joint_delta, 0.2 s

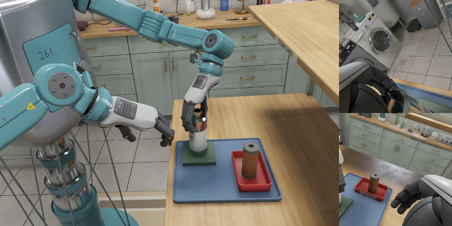R joints 31 55 -36 130 48 -66 58, 422 -166 1034, -4 41 -91, 99 10 0, 55, tips 15 12 124, 21 82 125, 4 82 125. L joints 61 16 -61 62 89 -81 -76, 485 57 939, 0 1 -100, 36 93 1, 67, tips 15 -5 125, 21 -87 126, 4 -88 126. Torso joints 396. Base. Camera 621 -611 1378, -26 82 -51, 96 26 -9

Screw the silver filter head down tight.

R500500500500500500500501t500500500i500500500m500500500 L432586516693378650844500t500500500i500501500m500500500 B500500500
